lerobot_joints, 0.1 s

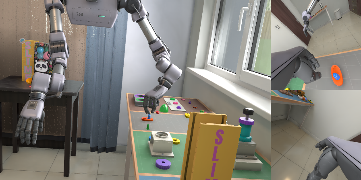R joints 25 -14 47 -22 -37 15, 610 -132 8, 0 0 -100, 100 0 0, 96, tips 15 -12 123, 26 105 124, 5 106 125, -16 106 122, -40 102 103. L joints -14 36 106 66 -65 -57, 362 348 67, 2 -1 -100, -51 86 -2, 14, tips 15 -32 125, 22 -62 126, 5 -61 125, -11 -40 66, -27 -38 59. Torso joints 537. Base. Camera 1600 171 450, -97 7 -22, 5 99 10
{"right_j1.pos": 25.3, "right_j2.pos": -13.6, "right_j3.pos": 46.9, "right_j4.pos": -22.5, "right_j5.pos": -37.0, "right_j6.pos": 15.4, "right_grip.pos": 100, "right_thumb_x.pos": 15.0, "right_thumb_y.pos": -12.0, "right_thumb_z.pos": 123.1, "right_index_x.pos": 25.9, "right_index_y.pos": 105.4, "right_index_z.pos": 124.4, "right_middle_x.pos": 5.0, "right_middle_y.pos": 106.3, "right_middle_z.pos": 125.3, "right_ring_x.pos": -16.1, "right_ring_y.pos": 106.2, "right_ring_z.pos": 121.7, "right_little_x.pos": -39.7, "right_little_y.pos": 102.0, "right_little_z.pos": 103.2, "left_j1.pos": -13.8, "left_j2.pos": 36.4, "left_j3.pos": 105.6, "left_j4.pos": 66.3, "left_j5.pos": -65.3, "left_j6.pos": -57.5, "left_grip.pos": 15, "left_thumb_x.pos": 14.9, "left_thumb_y.pos": -32.5, "left_thumb_z.pos": 124.6, "left_index_x.pos": 21.7, "left_index_y.pos": -61.5, "left_index_z.pos": 125.8, "left_middle_x.pos": 5.0, "left_middle_y.pos": -61.4, "left_middle_z.pos": 125.3, "left_ring_x.pos": -11.3, "left_ring_y.pos": -40.0, "left_ring_z.pos": 65.9, "left_little_x.pos": -27.0, "left_little_y.pos": -37.5, "left_little_z.pos": 59.3, "t1.pos": 537.2, "forward.pos": 0.0, "left.pos": 0.0, "turn_left.pos": 0.0}

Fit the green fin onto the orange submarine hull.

{"right_j1.pos": 25.3, "right_j2.pos": -13.6, "right_j3.pos": 46.9, "right_j4.pos": -22.4, "right_j5.pos": -37.0, "right_j6.pos": 15.4, "right_grip.pos": 100, "right_thumb_x.pos": 15.0, "right_thumb_y.pos": -12.0, "right_thumb_z.pos": 123.1, "right_index_x.pos": 25.9, "right_index_y.pos": 105.4, "right_index_z.pos": 124.4, "right_middle_x.pos": 5.0, "right_middle_y.pos": 106.3, "right_middle_z.pos": 125.3, "right_ring_x.pos": -16.1, "right_ring_y.pos": 106.2, "right_ring_z.pos": 121.8, "right_little_x.pos": -39.7, "right_little_y.pos": 102.0, "right_little_z.pos": 103.2, "left_j1.pos": -4.0, "left_j2.pos": 30.8, "left_j3.pos": 98.5, "left_j4.pos": 62.8, "left_j5.pos": -71.4, "left_j6.pos": -58.9, "left_grip.pos": 14, "left_thumb_x.pos": 15.0, "left_thumb_y.pos": -32.3, "left_thumb_z.pos": 124.7, "left_index_x.pos": 21.9, "left_index_y.pos": -60.9, "left_index_z.pos": 125.3, "left_middle_x.pos": 5.0, "left_middle_y.pos": -61.3, "left_middle_z.pos": 125.3, "left_ring_x.pos": -11.4, "left_ring_y.pos": -39.9, "left_ring_z.pos": 65.5, "left_little_x.pos": -27.0, "left_little_y.pos": -37.5, "left_little_z.pos": 59.4, "t1.pos": 537.2, "forward.pos": 0.0, "left.pos": 0.1, "turn_left.pos": 0.0}
